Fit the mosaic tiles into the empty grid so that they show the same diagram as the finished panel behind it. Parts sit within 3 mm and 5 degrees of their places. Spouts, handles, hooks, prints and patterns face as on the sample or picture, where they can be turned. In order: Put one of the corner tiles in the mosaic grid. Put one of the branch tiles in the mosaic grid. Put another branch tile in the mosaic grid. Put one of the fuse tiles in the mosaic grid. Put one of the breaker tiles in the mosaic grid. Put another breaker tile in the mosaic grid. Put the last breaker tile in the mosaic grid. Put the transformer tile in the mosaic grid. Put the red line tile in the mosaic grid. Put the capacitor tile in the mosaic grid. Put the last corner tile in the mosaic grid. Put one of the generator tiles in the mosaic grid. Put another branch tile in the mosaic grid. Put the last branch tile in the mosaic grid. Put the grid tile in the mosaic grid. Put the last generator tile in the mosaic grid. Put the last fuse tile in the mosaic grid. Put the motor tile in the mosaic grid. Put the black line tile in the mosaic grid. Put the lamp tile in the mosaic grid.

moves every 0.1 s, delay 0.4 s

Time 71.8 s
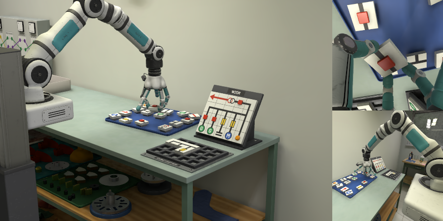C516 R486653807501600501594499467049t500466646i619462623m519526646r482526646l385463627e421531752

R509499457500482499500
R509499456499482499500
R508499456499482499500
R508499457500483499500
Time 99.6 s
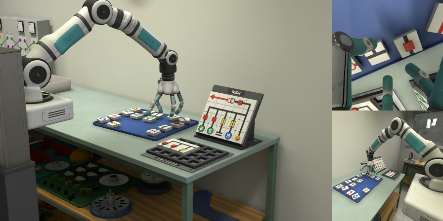C516 R502657800500600500582500442060t500462647i613463629m523531647r478531646l388463629e430539750

hold
hold
hold
hold
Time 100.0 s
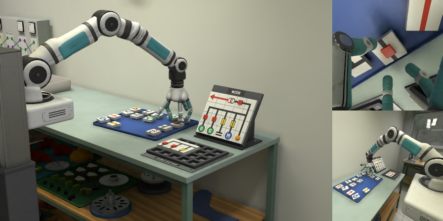C516 R510666801500600500574500433060t500462647i613463629m523531647r478531646l388463629e437550753

hold
hold
R499499499
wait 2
R501504502
R502509504
R501512502
R500510500
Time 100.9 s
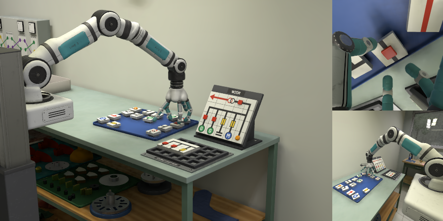C516 R510666802500600500575500433060t500462647i613463629m523531647r478531646l388463629e437550753

R500507499
R500503499
R500501499
hold
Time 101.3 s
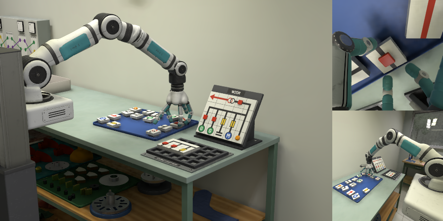C516 R510670803500600500575500433060t500462647i613463629m523531647r478531646l388463629e438554754

hold
Rt500506500i500500499m496494500r503496500l501501500
Rm494493501
Ri499500500
Rm494493500
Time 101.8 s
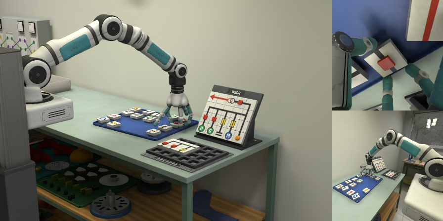C516 R510672803500600500575500433060t500462647i613463629m522531646r478531646l388463629e438555755

Rt500504499r502497500
Rt500506499m497494498r502496501
Rt500508498m501497497r503496500
Rt500509497m505500498r502496500
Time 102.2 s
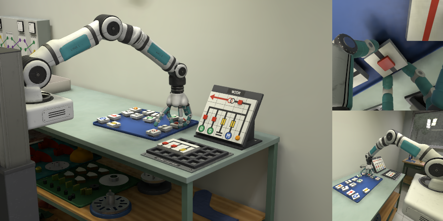C516 R510672803500600500575500433051t500466647i612464629m518526648r480528646l390464630e438555755

Rt500510496m507502498r502496498
Rt500510496m507501498r500495498
hold
hold
R499491499t500498500m493496501r499498499
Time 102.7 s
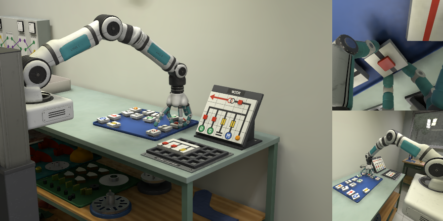C516 R510672803500600500575500433050t500467647i611464629m520527647r482527648l390464630e438555755

R499482498t500497501m491497502r499496498
R500469492t500497501m489498501r499494497
R500462483m490496501r500494498
R501464469t500502500m498497500r501496499
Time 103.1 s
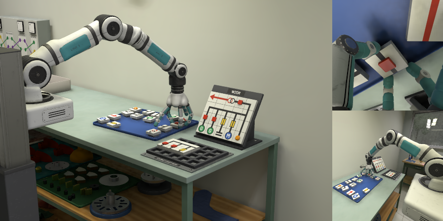C516 R510672803500600500575500433053t500469646i611464629m525529646r481528647l390464630e438555755

R501474457500501501500t500506498m504498499r503498500
R503484450
R505492448500501500500
R507497447
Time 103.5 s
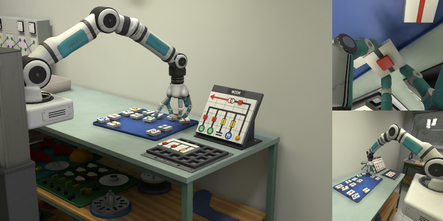C516 R511658798500600500575500433049t500464648i611464629m513527648r479524645l390464630e436547751

R509498447500501500500
R511499448
R513499449499502500500
R516499449
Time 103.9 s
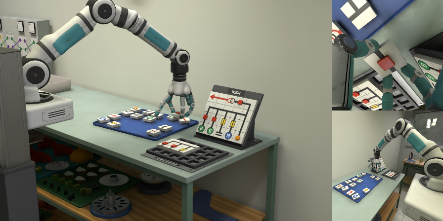C516 R512653776500600501574500432049t500466647i611464629m517527647r481526646l390464630e434537740

R519499450
R522500452500501500500
R524500454
R527503456499501500500
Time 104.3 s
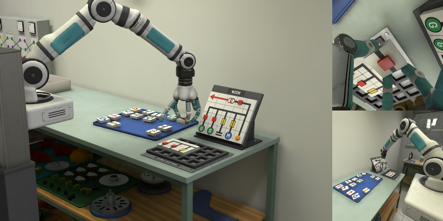C516 R518653754500600500572500431050t500466647i611464629m517527647r481526646l390464630e436534730

R528509460499501500500
R525521468500501499500
R520529477500501499500
R511527488
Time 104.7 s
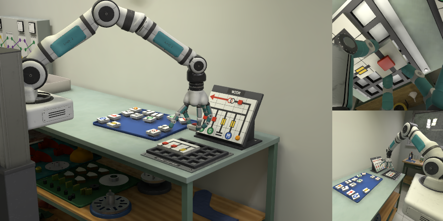C516 R529653733499600501572501430050t500466647i611464629m517527647r481526646l390464630e441538721

R502519497
R498509501
hold
hold
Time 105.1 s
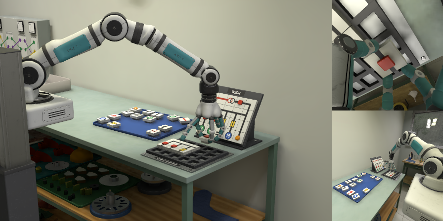C516 R539663721499600500570501429050t500466647i611464629m517527647r481526646l390464630e449550715

hold
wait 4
R498499501502499498500
R499500502503498496500
R499503501
